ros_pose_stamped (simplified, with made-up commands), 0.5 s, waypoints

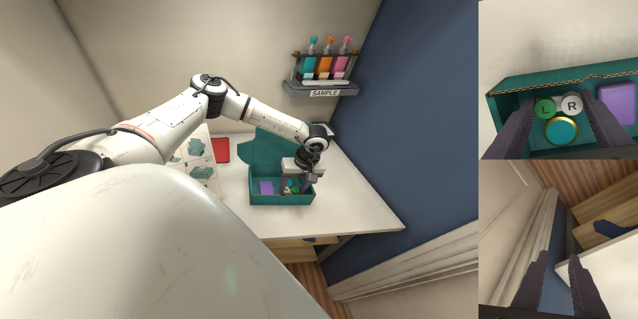R 478 -192 240, 34 8 -94, -24 97 0, 30. L 510 217 44, 3 6 -100, -77 64 1, 64. Base. Head 50 44. Camera 123 64 557, 46 56 -69, 77 -64 0
right_pose: {position: {x: 0.4782, y: -0.1921, z: 0.2404}, orientation: {x: -0.119, y: 0.977, z: 0.020, w: 0.176}}
right_gripper: {position: 0.0296}
left_pose: {position: {x: 0.5096, y: 0.2170, z: 0.0438}, orientation: {x: -0.425, y: 0.905, z: 0.019, w: 0.027}}
left_gripper: {position: 0.0645}
base: {forward: 0.0000, left: 0.0000, turn_left: 0.000}
head: {pan: 0.880, tilt: 0.759}

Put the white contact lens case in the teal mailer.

right_pose: {position: {x: 0.4780, y: -0.1922, z: 0.2404}, orientation: {x: -0.119, y: 0.977, z: 0.020, w: 0.176}}
left_pose: {position: {x: 0.5112, y: 0.2191, z: 0.0194}, orientation: {x: -0.426, y: 0.904, z: 0.014, w: 0.035}}
left_gripper: {position: 0.0785}
base: {forward: 0.0000, left: 0.0001, turn_left: 0.000}
head: {pan: 0.879, tilt: 0.759}
